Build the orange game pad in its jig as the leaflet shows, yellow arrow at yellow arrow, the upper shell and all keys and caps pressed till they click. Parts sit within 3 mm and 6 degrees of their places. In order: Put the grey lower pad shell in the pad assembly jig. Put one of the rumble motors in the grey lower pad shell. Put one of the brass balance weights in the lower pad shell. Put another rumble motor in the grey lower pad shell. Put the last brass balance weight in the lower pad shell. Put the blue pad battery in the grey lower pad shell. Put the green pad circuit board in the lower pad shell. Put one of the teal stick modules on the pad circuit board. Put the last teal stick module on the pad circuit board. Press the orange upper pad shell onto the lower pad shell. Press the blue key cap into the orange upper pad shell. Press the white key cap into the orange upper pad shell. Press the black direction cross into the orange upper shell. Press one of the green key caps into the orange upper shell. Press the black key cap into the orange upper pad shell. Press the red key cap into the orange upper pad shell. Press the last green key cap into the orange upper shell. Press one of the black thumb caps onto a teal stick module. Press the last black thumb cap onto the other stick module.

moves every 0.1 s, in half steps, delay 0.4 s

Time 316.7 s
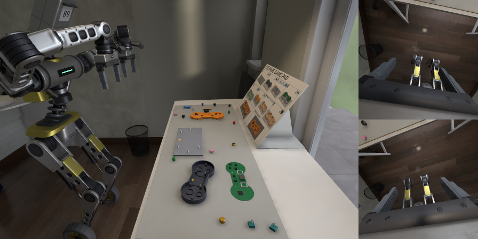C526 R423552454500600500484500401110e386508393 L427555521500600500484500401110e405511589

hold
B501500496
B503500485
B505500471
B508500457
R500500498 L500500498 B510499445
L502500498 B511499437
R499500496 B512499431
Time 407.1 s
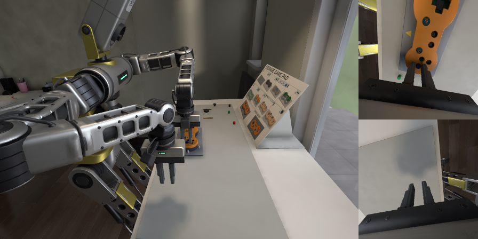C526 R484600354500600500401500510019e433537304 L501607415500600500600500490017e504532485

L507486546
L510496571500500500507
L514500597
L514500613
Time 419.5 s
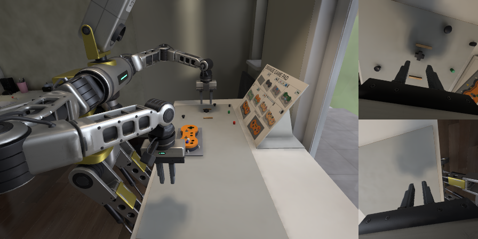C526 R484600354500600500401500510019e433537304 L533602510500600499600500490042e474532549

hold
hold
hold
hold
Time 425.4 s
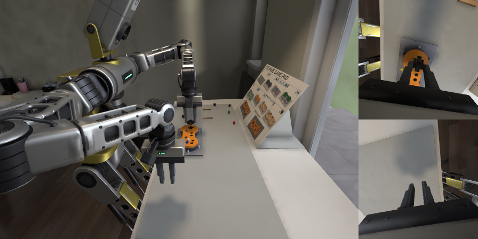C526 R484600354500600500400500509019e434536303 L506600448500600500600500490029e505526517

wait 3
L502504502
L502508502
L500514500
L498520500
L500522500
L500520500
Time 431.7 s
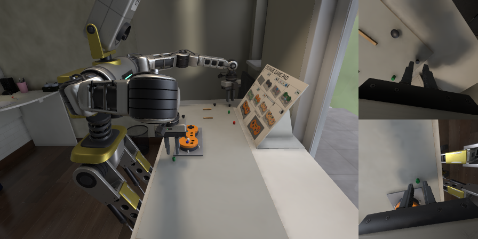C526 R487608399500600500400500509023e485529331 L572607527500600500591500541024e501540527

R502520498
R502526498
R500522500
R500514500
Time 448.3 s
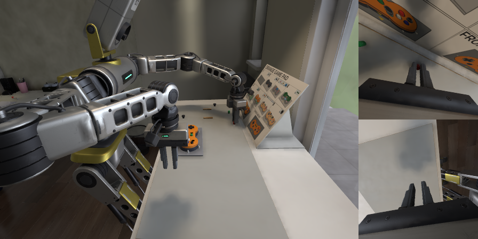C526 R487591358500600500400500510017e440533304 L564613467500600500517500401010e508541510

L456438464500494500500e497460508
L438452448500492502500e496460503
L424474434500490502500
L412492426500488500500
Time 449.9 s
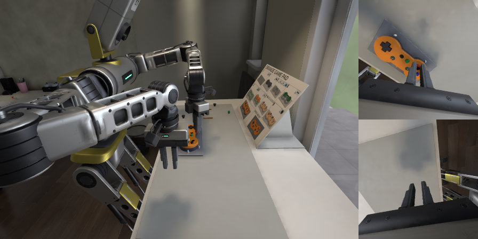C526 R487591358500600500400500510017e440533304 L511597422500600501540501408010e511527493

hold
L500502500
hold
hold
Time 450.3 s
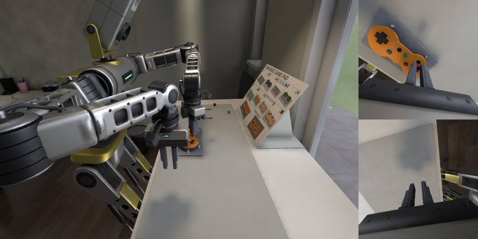C526 R487591359500600500400500509017e440534304 L508600419500600500541500409010e511528490

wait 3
L500502500
L502506500
L502514500e500498498
L500520500e501504492
L500522500
L500522500
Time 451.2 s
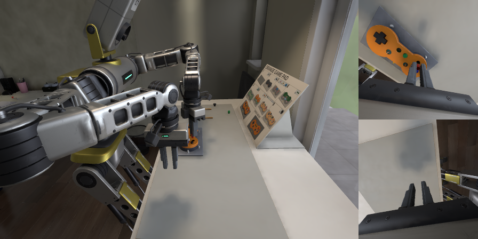C526 R487591358500600500400500510017e440534304 L508600419500600500541500409010e511529490

L500516500
L500508500
L500504500
hold
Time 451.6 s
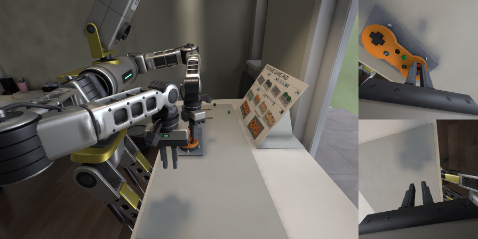C526 R487590358500600500400500510017e440533304 L508604419500600500541500409010e511530489

hold
L500506500
L500510500
L500514500
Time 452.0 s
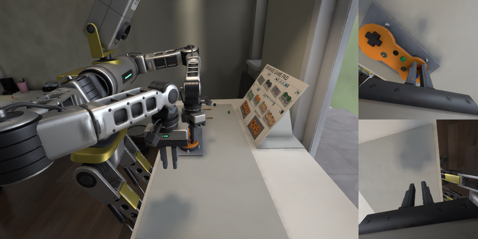C526 R487591359500600500400500510017e440533304 L508606419500600500541500409010e511531489

L500514500
L500516500
hold
L500512500
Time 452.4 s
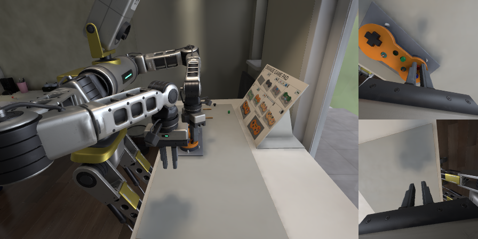C526 R487591359500600500400500509017e440533304 L508607419500600500541500409010e511531489

L500508500
L500506500
L500502500
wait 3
L500502500500500500510
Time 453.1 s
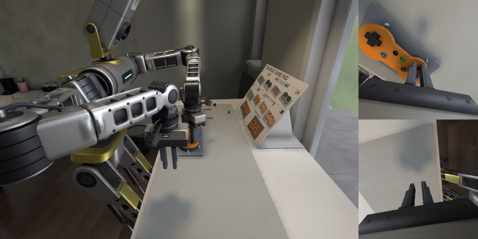C526 R487591359500600500400500510017e440533304 L508607419500600500541500409010e511531489

L500502500500500500507
hold
hold
L500496500
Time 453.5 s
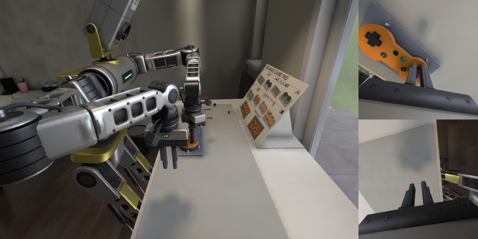C526 R487591359500600500400500510017e440533304 L508607419500600500541500409010e511531489

L500486500
L503476504
L505470507
L513474518
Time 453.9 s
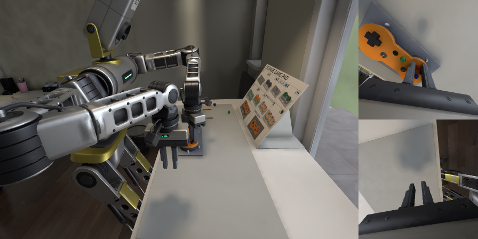C526 R487591358500600500400500510017e440533304 L508607419500600500541500409017e511532489

L526486537
L541496561500500500507
L556500581
L564500592
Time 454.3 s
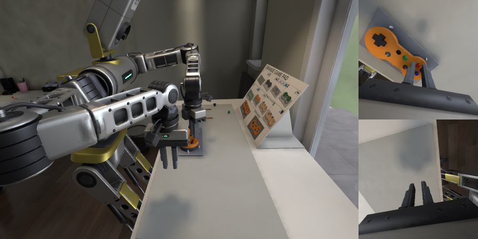C526 R487591358500600500400500510017e440533304 L509601420500600500541500409017e511529490

L569500597
L569502599e476498570
L569502601
L569500599
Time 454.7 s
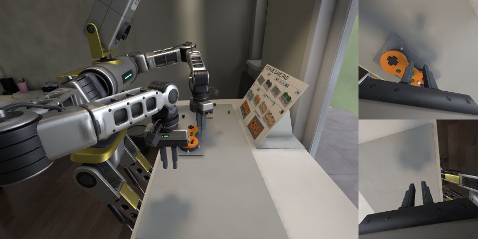C526 R487591359500600500400500510017e440533304 L519600435500600499541500409024e510528503

L569500601
L571500601502500500500
L571500599
L569500599
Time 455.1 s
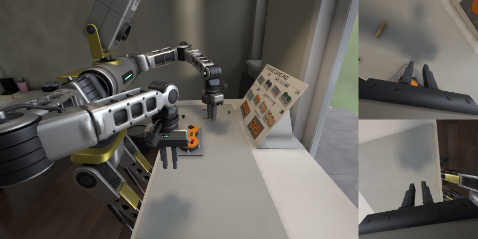C526 R487591358500600500400500510017e440534304 L534600457500600499541499409024e504529519

L569500599
L564502590
L554508577
L541518557e505510493
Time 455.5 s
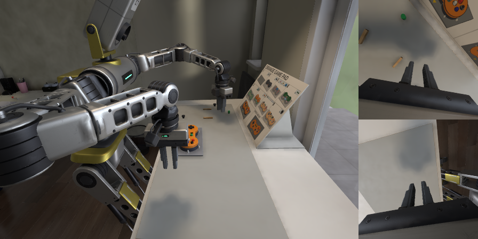C526 R487591358500600500400500510017e440534304 L550600479500600500541500409024e499531528

L525530535e507510491
L512532516
L505524505
L502514500
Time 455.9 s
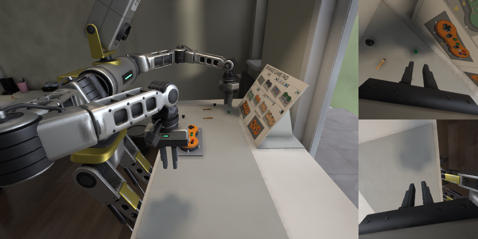C526 R487591359500600500400500510017e440534304 L562602498499600500541500409024e499534530

hold
hold
hold
hold
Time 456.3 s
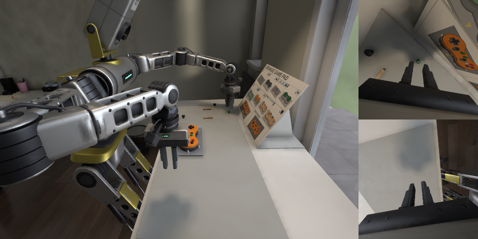C526 R487591359500600500400500510017e440533304 L565607502500600500541500409024e500536529

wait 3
L500504500
L500510500
L500520500
L500524500
L500522500
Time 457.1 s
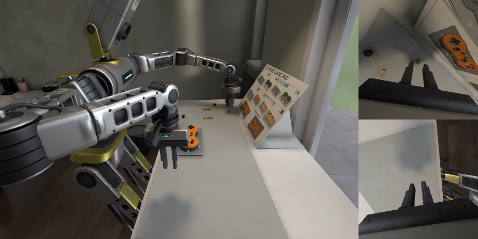C526 R487591359500600500400500510017e440533304 L565608502500600500541500409024e500537529

L500514500
L500506500
L500502500500500500476
hold
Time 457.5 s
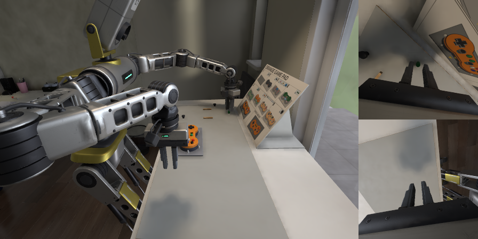C526 R487591359500600500400500509017e440533304 L565612502500600500541500409024e500539528

hold
hold
L500498500
L500488500
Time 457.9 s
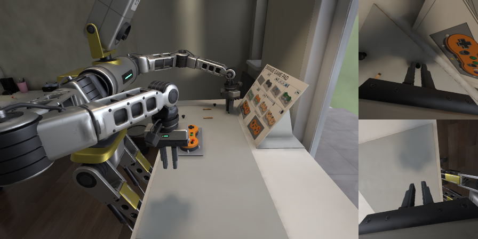C526 R487591359500600500400500510017e440533304 L565613502500600500541500409011e500539528

L498474498500498500500
L490450489500496500500
L480434477500496500500
L464438459500492500500
L447452441500486500500
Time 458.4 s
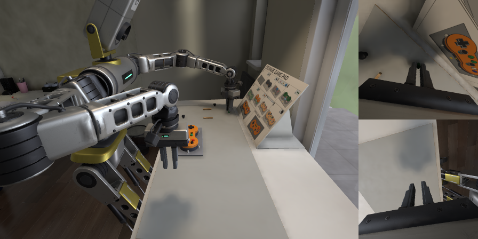C526 R487591358500600500400500510017e440533304 L565612502500600500541500409010e500539528

L433472425500482502500
L425490414500480502500e498480498
L420500409498480500500e503480492
L418500407498480500500e510486482
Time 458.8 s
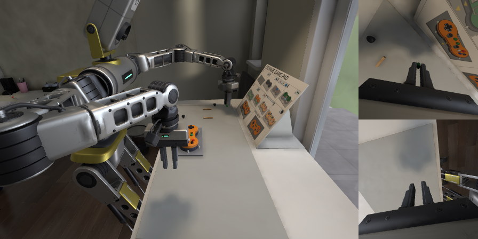C526 R487591358500600500400500510017e440533304 L559599495501600500546500411010e498533531

L418500407498480502500
L420502407500478502500
L420500407500478500500
L420500409498480500500
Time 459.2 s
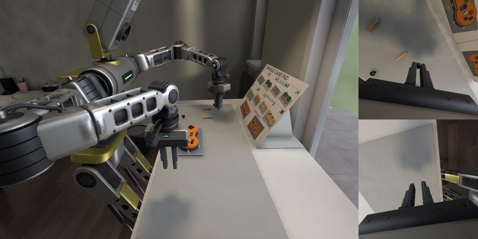C526 R487591358500600500400500510017e440533304 L542596476501600500559500419010e497528531

L423500412498480502500
L427502416500480502500
L437502428500484500500e521488436
L452504446498488500500e513490450
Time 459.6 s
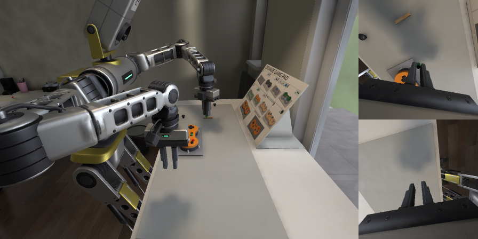C526 R487591358500600500400500510017e440534304 L524596455501600501571500430010e502526523

L471510468498492500500
L486516484
L495516495500498500500
L500512500
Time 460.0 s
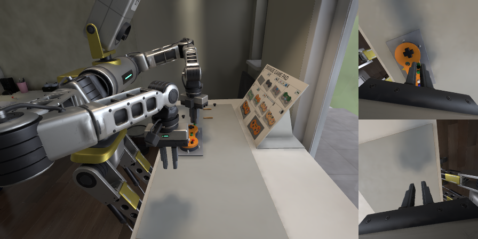C526 R487591358500600500400500510017e440533304 L509597438500600501580500439010e507524509

hold
hold
hold
hold
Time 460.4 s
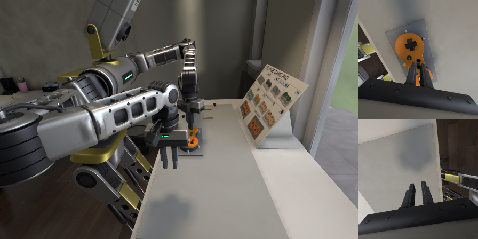C526 R487591359500600500400500509017e440534304 L506600435500600500581500442010e509525504

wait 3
L500504500
L500508500
L502514500
L502520500
L500522500
L498522500
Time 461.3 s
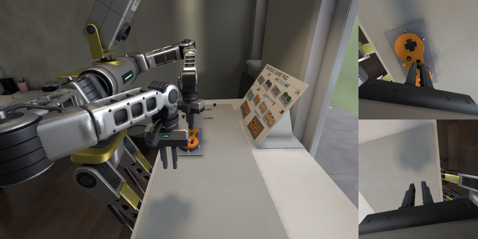C526 R487591358500600500400500510017e440534304 L507601435500600500581500442010e509525504

L500516500
L500510500
hold
hold
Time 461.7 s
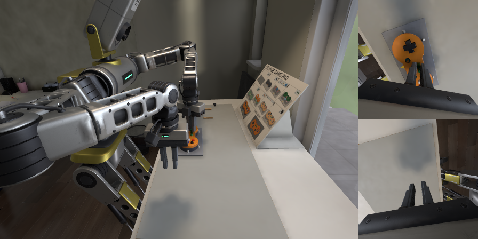C526 R487591358500600500400500510017e440534304 L507604435500600500581500442010e509528504

L500508500
L500510500
L500514500
L500516500
hold
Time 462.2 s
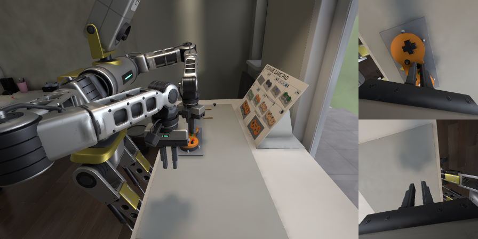C526 R487591359500600500400500510017e440534304 L507606435500600500582500442010e509529503

hold
L500512502
L500510502
L500506502
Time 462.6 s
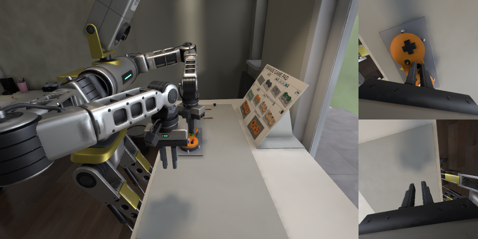C526 R487590359500600500400500509017e440534304 L507607435500600500582500442011e510529503

L500504500
L500502500
hold
hold
L500502502500500500510
L500502502500500500507
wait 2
L500496498
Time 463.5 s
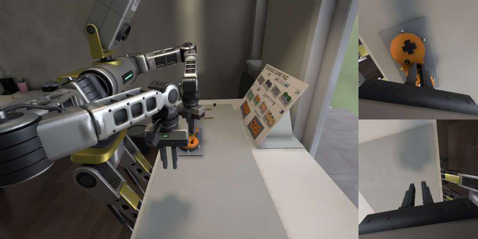C526 R487591358500600500400500510017e440534304 L507607435500600500581500442010e509529503

L500486500
L498476502
L499470508
L497474523
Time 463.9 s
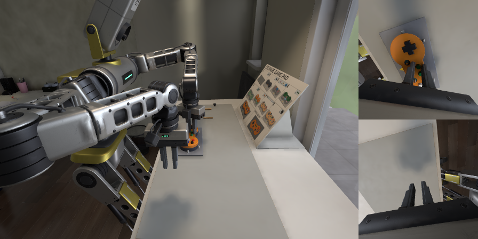C526 R487591358500600500400500510017e440534304 L507607435500600500582500442017e509529504

L494486545
L490496572500500500514
L488500597e461494595
L486500611e445496609
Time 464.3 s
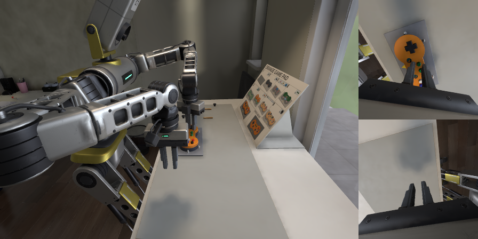C526 R487591358500600500400500510017e440534304 L507601436500600500582500442017e509527505

L485500617e430504613
L483500622e413514612
L483500622e398520606
L484502613e390524595
